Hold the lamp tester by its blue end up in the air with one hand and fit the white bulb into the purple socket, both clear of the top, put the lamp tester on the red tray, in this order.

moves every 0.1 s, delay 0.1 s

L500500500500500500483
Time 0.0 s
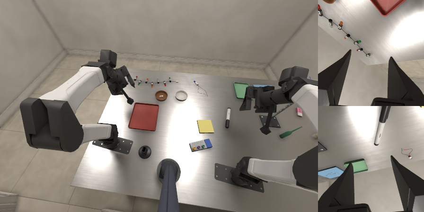C556 R605633336498588547402489517075 L455635371516584553414538465075

R495501497500496500500 L505500501500504501500
R487502492499489499496 L513500503500511503473
R479502486498481499500 L520499506500518505500
R473502482497474499500 L525499508501524506483
R472502480498469499500 L527498508502529506500
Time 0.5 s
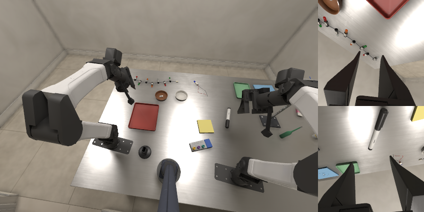C556 R599634333491589544400490499071 L461635372521585549408534480030

R473502481498466499500 L526499506503532507500
R474502482499466500500 L524499506503533506500
R475502482500466501497 L523500505503533506500
R475503481501465501497 L522501505504533505500
R476503482502466501500 L522503504505533505500
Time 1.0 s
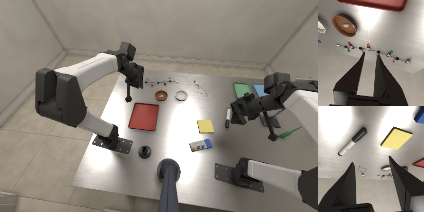C556 R587635324469590531417491445068 L473635375535586538409523534024

R476504483502466502500 L522503505505533504500
R477504484503466504500 L522503505505533504500
R477505484503466505500 L522503504506533503500
R476506483504466505500 L522505504506533502500
R476507483504468505500 L522506504506532501500
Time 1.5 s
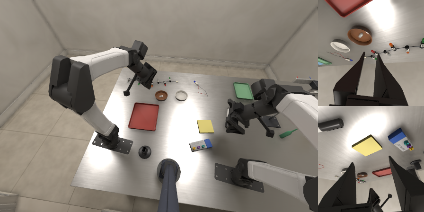C556 R575637316452587511463491408068 L483637377547586522440512579024

R477509483504470506500 L521508505506529500500
R478510484504473506500 L520509504506526500500
R479511485504477506500 L519509503505523499500
R481512486504481506500 L518509503505519499500
R483512487503485505500 L516509504504516499500
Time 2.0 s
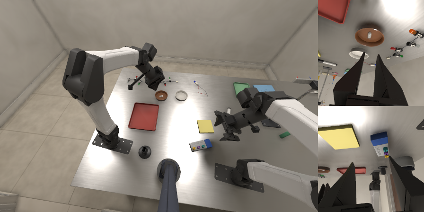C556 R565642308443582493509497400068 L493641379553584507482503598024

R485511489502490503500 L514509504503512499500
R487509492501495502500 L513508505
R491506494500498501500 L510506504
hold
R498501499
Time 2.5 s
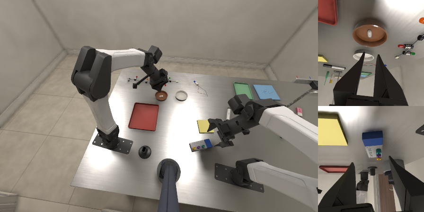C556 R559646304441580487521500402068 L498645380555584503495500600024

hold
hold
R499502499 L502501500500500500500
R498507497497502499500 L503505499498496502500
R497513496494504498500 L503510498496490504500
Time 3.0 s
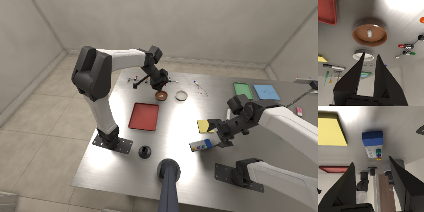C556 R558646304441580487521500402068 L498645380555584503494500600024

R497519495494504497500 L503517497495487505500
R497521495495503498500 L502521496495488504500
R497520496496501498500 L502523496496491503500
R497518498 L502522497498495502500
R497516498 L502519499
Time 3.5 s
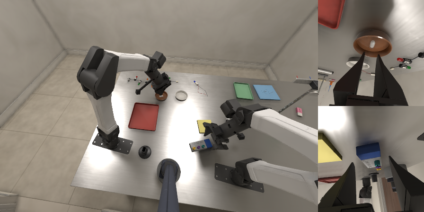C556 R557655302443580483516491402068 L500653379549587506476506597024

R498513498 L502516500
R499509499 L501512500
R500506499 L501509499499500501500
R500504499 L500506499
hold
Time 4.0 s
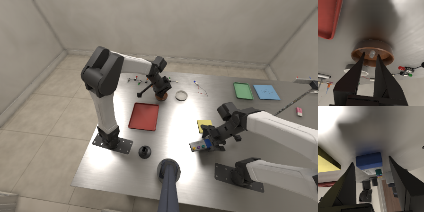C556 R556660302443580483516491402068 L500659379548588506476507597024

R500503499499500500500 L501502500
hold
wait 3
R500503499499500500493 L500502501500500500496
R500504499 L499501502501500500500
R499504498498500501500 L499501501
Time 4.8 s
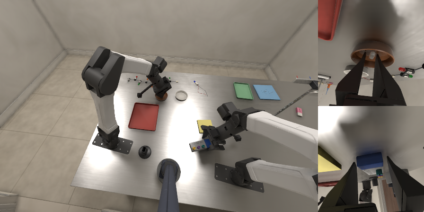C556 R556660302443580483516491402061 L500659379548587506476507597020

hold
R500505498498500500460 L499501500500500499487
R500505498499500500460
R501504495498500500460
R501504495498499500490
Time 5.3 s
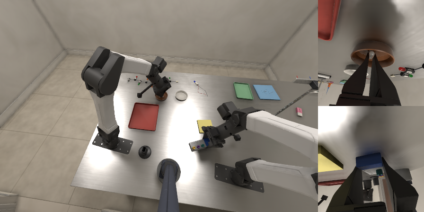C556 R556660303441579484515492402041 L500659379549587506476507597009

R501504495498499499490 L499501500500500501497
R501504495498500499490
hold
hold
R501504495
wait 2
R501497495 L499488500
R501490495 L500475499499499500500
R501480497500500499500 L501464496493493499500
R499473504503499498500 L503460490486486498500
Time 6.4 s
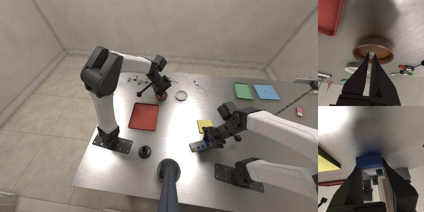C556 R556658301442579482515489402041 L500655379548587505475508597009

R495472514507499497500 L506465484481481498500
R492475522510499495500 L507471480478479498500
R489479527513499494500 L508477478478478499500
R487482530516499494500 L509481477477478500500
R486485533518500494500 L508485478477479501500
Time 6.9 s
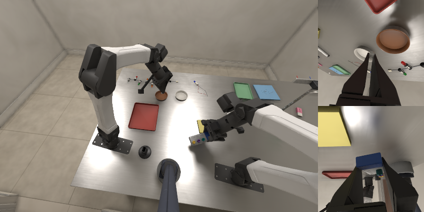C556 R553647308448585491517500401041 L503640371551586493449537578009

R486486536519500495500 L509486478477479502500
R485487537519501496500 L510487478477479503500
R485488536518502497500 L510488477477480504500
R485489534517502499500 L510489477477480505500
R485490534515502500500 L510489477477480506500
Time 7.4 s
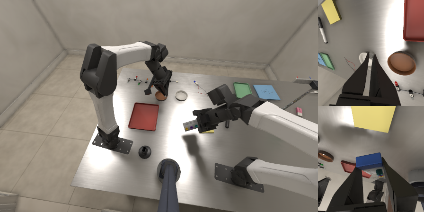C556 R547641325456588518516528405041 L507633359552582478425556535009

R486490531513502501500 L511488476476480507500
R487490529511502501500 L512487475476481508500
R488490526510502501500 L512486475478482508500
R489490524508501502500 L511487475481484508500
R490491521 L511487475483486508500
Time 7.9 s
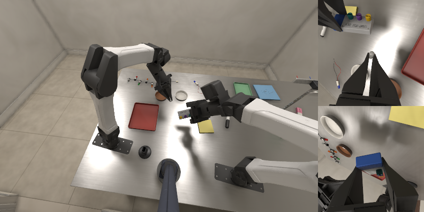C556 R541638338457583537513546412041 L513627348552578464415551487009

R490491519503500501500 L513487477486488507500
R492492517 L516490480491492504500
R494493515 L517493485
R494494511 L516496491
R495495508 L513498496499500500500
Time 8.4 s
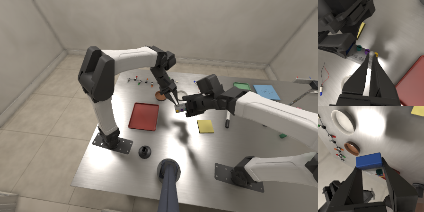C556 R538636345457581539512549413041 L520623338551575458415538464009

R497496506 L509499499
R498496505
hold
hold
hold
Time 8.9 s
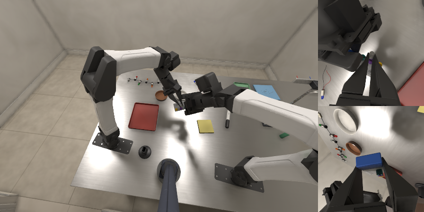C556 R537635347457581540512549414041 L523622337551575457415537463009

hold
L502500500
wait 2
L501504500
L501508500498500500500
L501512499
L501513499498500500500
L501511501498500499500
L502509503
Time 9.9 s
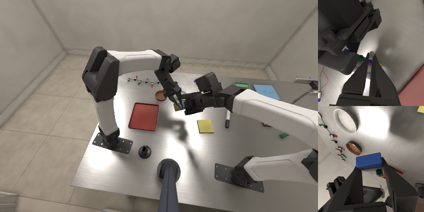C556 R537635347457581540512549414041 L523626337551574456415537462009

L502506504
L501504503500500500500
L501503502
L501502502
L501501502
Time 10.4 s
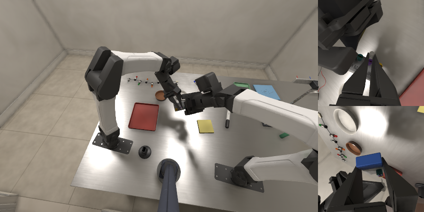C556 R537635347457581540512549414041 L524628338552573455415537462009

hold
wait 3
L500502504500501499500
L499503505500501498500
L500504504
L501503502
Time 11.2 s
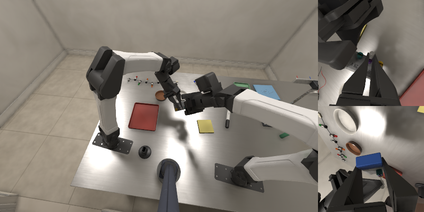C556 R537635347457581540512549414041 L523629340552573455415538463009

L500503502
R497496503 L500505503
R493492503502498503500 L500509507502500501500
R489488503503497506500 L500512510505499502500
R489487503 L500513511
R489487503
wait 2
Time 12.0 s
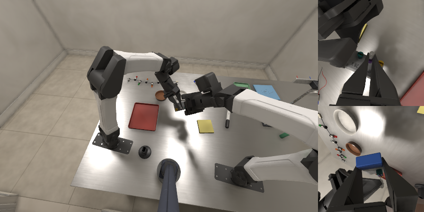C556 R537635347457581539513549413041 L524630340553572455415539463009

hold
R494491504502499504500 L500506506503499501500
R499494504502500502500 L500500501501500501500
R498495503502500501500 L499498500500500500500
L499497500
L500498499
hold
L500499500501500500500
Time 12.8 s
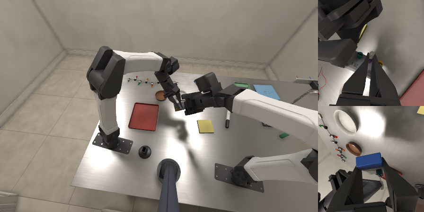C556 R538635347458582540513549414041 L523629339552572454415538463009

hold
R498495503
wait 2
L501499500501500499500
L501501500502500497500
L500502501503501497500
L500502499503502497500
L501501500
R497495502 L500503502
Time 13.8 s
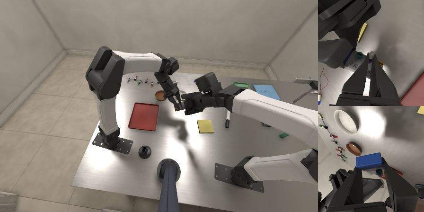C556 R538635347458581540513549414041 L524630339554572456416542465009

R493491502502498504500 L500507506503499501500
R489488502502497506500 L500511509505499502500
R487487501502497506500 L499511509
L499511508505499502500
hold
hold
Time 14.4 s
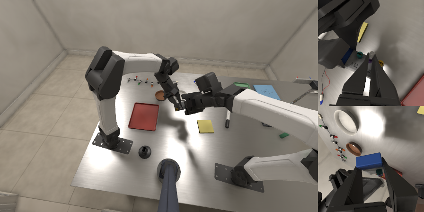C556 R537635347457581539513548413041 L524630340555572457416543466009

hold
R483483502503496509500 L499517514507499503500
R478478501504494511500 L498523519510499504500
R473474501504492513500 L498528523512498505500
R470470500505491515500 L498531526514497506500
R467467499505491517500 L498533530515496507500
R464465499505490518500 L498534532516496507500
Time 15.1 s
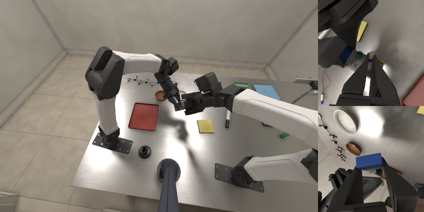C556 R537635347456581539513548413041 L523632341554573458416544467009

R464464499 L498533531
R465464499506490517500
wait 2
R472471502506492514500 L500521522510497504500
R480477503505495510500 L501514514507499501500
R486482504504497507500 L501508508505502495500
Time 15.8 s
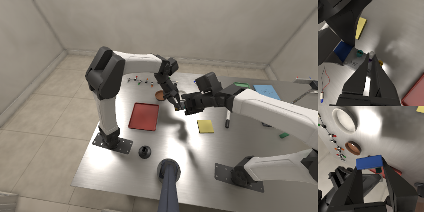C556 R537635346456581538513548413041 L523633341554574460416544468009

R491487504504499505500 L500502503504506489500
R495490505504500503500 L501498500502505490500
R498493505503500502500 L502495497500503494500
R498494505503500501500 L502494497
R498494504 L502494498498500497512
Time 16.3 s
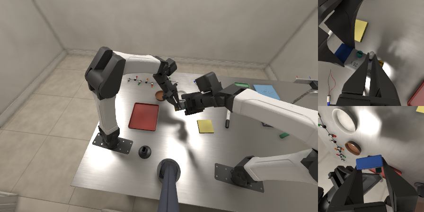C556 R537635347457582539513548413041 L523632340558568456419552474009

R499495505503501501500 L502493498
R498495504
hold
L500496499
L496490501
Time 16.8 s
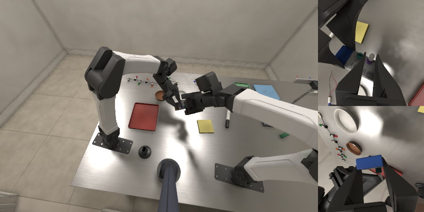C556 R537635347457581540513549414041 L523631340559567456420553473021

L491483502498500499500
L487480508493494504500
L486482514488488509500
L489487516482482514500
R498496503502500500500 L493494517478480516540
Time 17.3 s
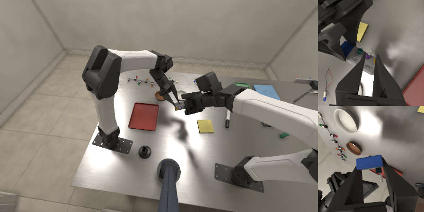C556 R537635347457581540512549414041 L518625343559567454419545462021

R495493506506498497500 L496500517477479518540
R491490510510495493500 L497503517477478518540
R487488512514493489500 L498503515478479517529
R487487513517492487500 L498503513480481516500
R488488512516493487500 L499504512482484514500
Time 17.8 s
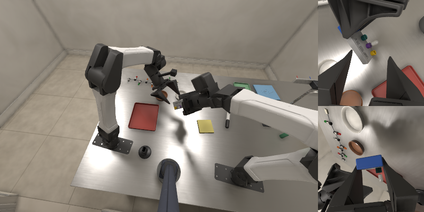C556 R535633349463581546522555420041 L516625351556566450433501426072

R489489511515494488500 L499504511484486512500
R491491509512494490500 L500506509487488510500
R491490508511495492500 L501508506489490509500
R493492507508497494500 L502509502492493506500
R493494506506498496500 L502509499495496504500
